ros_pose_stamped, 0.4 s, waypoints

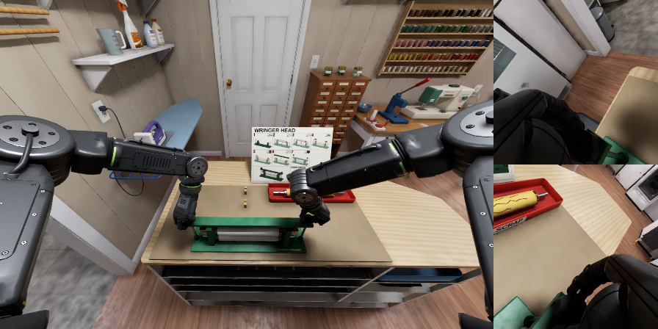R 448 -208 165, -2 15 -99, 13 -98 -15, 34, tips 14 17 105, 20 63 105, 5 63 105, -8 35 47, -18 35 43. L 448 201 166, 13 -5 -99, 92 -36 14, 34, tips 12 -16 105, 20 -62 105, 6 -62 106, -9 -36 47, -19 -35 43. Base. Camera 140 1 669, 76 1 -65, 1 -100 0
right_pose: {position: {x: 0.4484, y: -0.2085, z: 0.1652}, orientation: {x: -0.995, y: -0.065, z: 0.006, w: 0.076}}
right_gripper: {position: 0.0336}
right_thumb: {thumb_x: 0.0140, thumb_y: 0.0165, thumb_z: 0.1045}
right_index: {index_x: 0.0200, index_y: 0.0627, index_z: 0.1053}
right_middle: {middle_x: 0.0055, middle_y: 0.0628, middle_z: 0.1050}
right_ring: {ring_x: -0.0084, ring_y: 0.0349, ring_z: 0.0469}
right_little: {little_x: -0.0184, little_y: 0.0352, little_z: 0.0425}
left_pose: {position: {x: 0.4483, y: 0.2009, z: 0.1656}, orientation: {x: 0.823, y: 0.563, z: 0.041, w: 0.059}}
left_gripper: {position: 0.0336}
left_thumb: {thumb_x: 0.0121, thumb_y: -0.0160, thumb_z: 0.1046}
left_index: {index_x: 0.0201, index_y: -0.0624, index_z: 0.1054}
left_middle: {middle_x: 0.0055, middle_y: -0.0619, middle_z: 0.1059}
left_ring: {ring_x: -0.0089, ring_y: -0.0358, ring_z: 0.0467}
left_little: {little_x: -0.0185, little_y: -0.0352, little_z: 0.0427}
base: {forward: 0.0000, left: 0.0000, turn_left: 0.000}

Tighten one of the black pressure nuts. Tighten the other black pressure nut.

right_pose: {position: {x: 0.4480, y: -0.2070, z: 0.1655}, orientation: {x: -0.881, y: -0.467, z: 0.034, w: 0.067}}
right_gripper: {position: 0.0396}
right_thumb: {thumb_x: 0.0140, thumb_y: 0.0135, thumb_z: 0.1045}
right_index: {index_x: 0.0200, index_y: 0.0657, index_z: 0.1053}
right_middle: {middle_x: 0.0055, middle_y: 0.0658, middle_z: 0.1050}
right_ring: {ring_x: -0.0084, ring_y: 0.0349, ring_z: 0.0479}
right_little: {little_x: -0.0184, little_y: 0.0352, little_z: 0.0435}
left_pose: {position: {x: 0.4480, y: 0.2014, z: 0.1652}, orientation: {x: 0.510, y: 0.857, z: 0.062, w: 0.039}}
left_gripper: {position: 0.0397}
left_thumb: {thumb_x: 0.0131, thumb_y: -0.0130, thumb_z: 0.1046}
left_index: {index_x: 0.0201, index_y: -0.0654, index_z: 0.1054}
left_middle: {middle_x: 0.0055, middle_y: -0.0649, middle_z: 0.1059}
left_ring: {ring_x: -0.0089, ring_y: -0.0348, ring_z: 0.0487}
left_little: {little_x: -0.0185, little_y: -0.0352, little_z: 0.0437}
base: {forward: 0.0002, left: -0.0001, turn_left: 0.000}
